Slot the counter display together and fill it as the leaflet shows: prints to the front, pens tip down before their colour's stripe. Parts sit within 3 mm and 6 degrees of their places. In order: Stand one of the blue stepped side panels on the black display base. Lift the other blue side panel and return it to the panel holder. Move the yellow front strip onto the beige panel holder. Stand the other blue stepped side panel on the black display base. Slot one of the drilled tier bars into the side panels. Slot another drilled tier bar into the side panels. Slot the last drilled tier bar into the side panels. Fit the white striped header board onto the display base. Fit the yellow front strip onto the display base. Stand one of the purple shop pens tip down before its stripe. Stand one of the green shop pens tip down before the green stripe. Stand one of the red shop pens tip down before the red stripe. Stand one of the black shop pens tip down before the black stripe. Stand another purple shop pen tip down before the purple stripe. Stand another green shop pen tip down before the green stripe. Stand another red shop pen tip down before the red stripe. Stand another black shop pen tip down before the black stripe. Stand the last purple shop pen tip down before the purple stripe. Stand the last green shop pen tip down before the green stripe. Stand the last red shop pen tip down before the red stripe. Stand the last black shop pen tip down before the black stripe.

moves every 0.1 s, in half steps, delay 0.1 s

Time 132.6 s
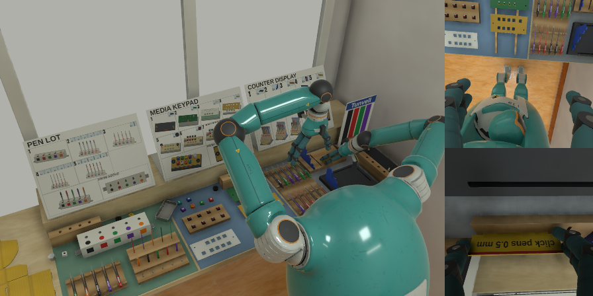C539 R631809615470581551413499450119t500423645i512553648m488567646e692717543 L575721514500600500589500546126t500575645i512426647m488426647e507682489

Rt500497499i500505500m500503500
Rt500494497i500515500m500509499
Rt500492495i500523496m500511497
Rt500497497
Rt500502500i500510496
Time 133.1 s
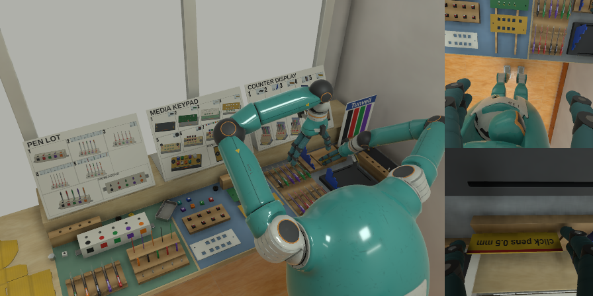C539 R631809615470581550414499450126t500416642i512569648m488576645e692717543 L575721514500600500589500546126t500575645i512426647m488426647e507682489

hold
Ri500502499
Rt500501501
hold
hold
R503492497
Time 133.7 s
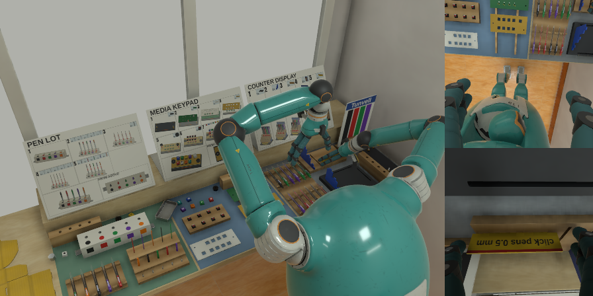C539 R631809615470581550414499450126t500418642i512580644m488580643e692717543 L575721514500600500589500546126t500575645i512426647m488426647e507682489

R504480493
R506470489
R507464484
R507462482
R508460480
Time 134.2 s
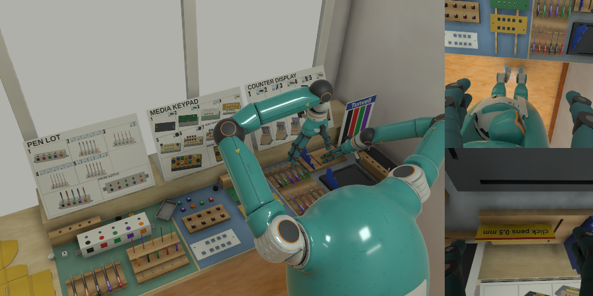C539 R632802612470581551414499450126t500419642i512580644m488580643e695714541 L575721514500600500589500546126t500575645i512426647m488426647e507682489

R507468484
R504484493
hold
hold
hold
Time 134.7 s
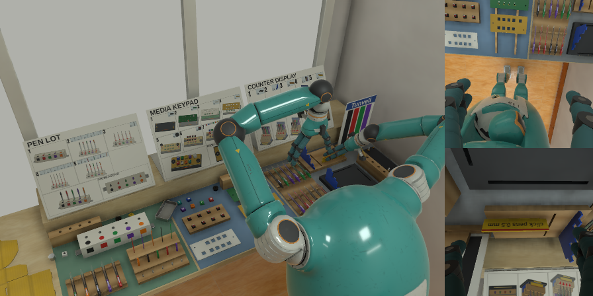C539 R633796609470581551414499450126t500419642i512580644m488580643e698710537 L575721514500600499589500546126t500575645i512426647m488426647e507682489

Rt500501500m500499500
Rt500503501i500498501m500498501
Rt500505502i500496502m500496502
Rt500505503i500495503m500495503
hold
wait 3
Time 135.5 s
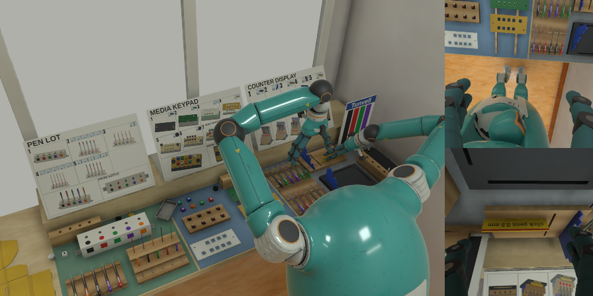C539 R633796609470581551414499450126t500424645i512575647m488574646e698710537 L575721514500600500589500546126t500575645i512426647m488426647e507682489

R456494504480504489500t500505500i500495500m500495500
R411490508460506478500t500512500i500488500m500488500
R385486508452504475500t500511500i500489500m500488500e379510583
R387488506450506473500t500509499i500490499m500489499e356510577
R400486505456506473500t500507500i500490500m500489500
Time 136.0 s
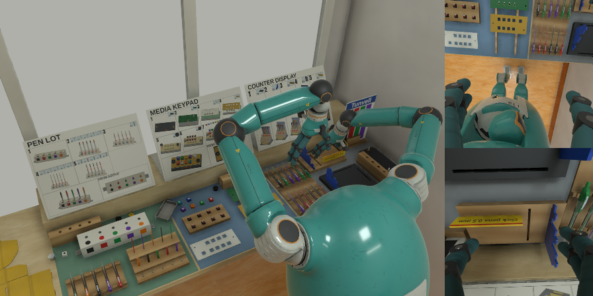C539 R615795610485595526412499453108t500436646i512562647m488561647e682712549 L574721514500600499589500546126t500575645i512426647m488426647e507682489

R410488503462504476500t500506500i500489500m500488500
R434492502472502483500t500506500i500489500m500488500
R469496500487502493500t500507500i500489500m500488500
Rt500508500i500489500m500488500
Rt500508500i500489500m500488500
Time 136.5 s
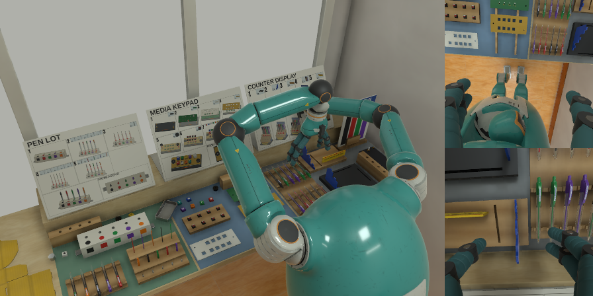C539 R598793610500600500411500455081t500447646i512546647m488544647e650716559 L574721514500600499589500546126t500575645i512426647m488426647e507682489

R501502501500500500500t500509500i500488500m500488500
Rt500509500i500488500m500488500
Rt500509500i500488500m500488500
Rt500510500i500487500m500488500
Rt500512500i500487500m500488500
